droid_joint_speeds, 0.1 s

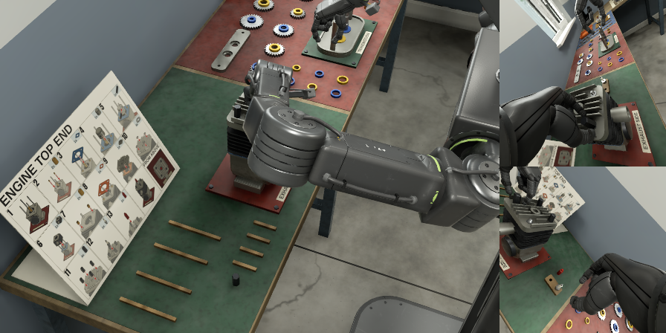R joints 129 82 -125 128 76 -58 36, 454 -289 1072, 0 0 -100, 97 26 0, 15, tips 13 20 104, 13 58 105, 5 37 62, -8 34 55, -18 33 50. L joints 113 26 -119 105 93 -32 21, 498 -16 1038, 0 0 -100, -52 85 0, 14, tips 13 -21 104, 13 -58 106, 6 -36 62, -8 -34 55, -18 -33 50. Torso joints 758. Base. Camera 150 930 1954, 26 -63 -73, -92 -38 1

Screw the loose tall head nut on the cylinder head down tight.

[0.00, 0.00, 0.00, 0.00, 0.00, 0.00, 0.01, 0.82, 0.000, 0.000, 0.000, 0.000, 0.000, 0.000, 0.000, 0.000, 0.000, 0.000, 0.000, 0.000, 0.000, 0.000, 0.000, 0.10, -0.03, -0.09, 0.09, -0.30, -0.01, 0.54, 0.83, 0.000, 0.000, 0.000, 0.000, 0.000, 0.000, 0.000, 0.000, 0.000, 0.000, 0.000, 0.000, 0.000, 0.000, 0.000, 0.000, 0.000, 0.000, 0.00]
